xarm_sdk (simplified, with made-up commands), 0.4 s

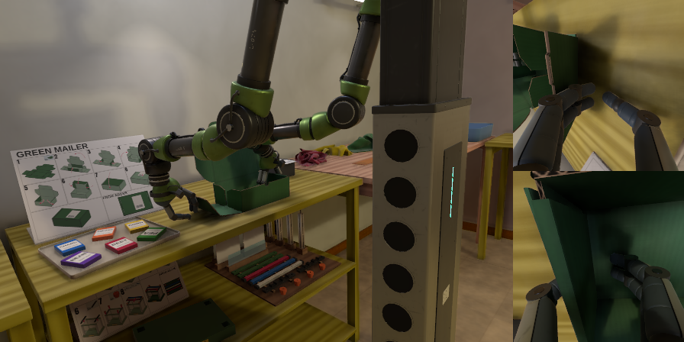R 491 -172 20, 0 -5 -100, 6 100 -5, 34, tips 0 -26 145, 12 25 146, -12 25 146. L 518 194 30, -2 -65 -76, 5 76 -65, 10, tips 0 14 145, 12 -13 146, -12 -13 146. Base. Camera -368 765 373, 69 -69 -21, -72 -69 -7
right.set_servo_cartesian([490.6, -172.3, 20.3, -177.3, 0.3, 176.3])
right.set_gripper_position(228)
right.move_thumb(0.0, -26.4, 145.4)
right.move_index(11.5, 24.5, 146.2)
right.move_middle(-11.5, 24.6, 146.3)
left.set_servo_cartesian([518.3, 193.8, 30.1, -139.7, 0.9, 177.1])
left.set_gripper_position(69)
left.move_thumb(0.0, 14.4, 145.2)
left.move_index(11.5, -12.8, 146.4)
left.move_middle(-11.5, -13.1, 146.1)
base.move(0.0, 0.0, 0.0)

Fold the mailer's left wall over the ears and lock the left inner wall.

right.set_servo_cartesian([489.8, -170.8, 12.9, -176.9, 0.2, 176.4])
right.set_gripper_position(252)
right.move_thumb(0.0, -21.2, 144.7)
right.move_index(11.5, 34.5, 149.2)
right.move_middle(-11.5, 33.1, 148.4)
left.set_servo_cartesian([516.2, 156.6, 56.4, -129.3, 0.8, 177.2])
left.set_gripper_position(158)
left.move_thumb(0.0, 20.5, 145.2)
left.move_index(11.5, -21.2, 146.5)
left.move_middle(-11.5, -19.4, 146.2)
